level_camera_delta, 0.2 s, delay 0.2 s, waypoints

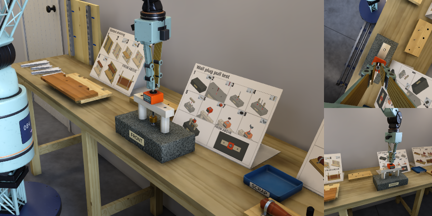R -30 515 1452, 0 100 0, 57 0 82, 17. Base. Camera 766, 0 39 92, 100 -1 0

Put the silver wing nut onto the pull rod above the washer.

R500508500500501500484 B500500500
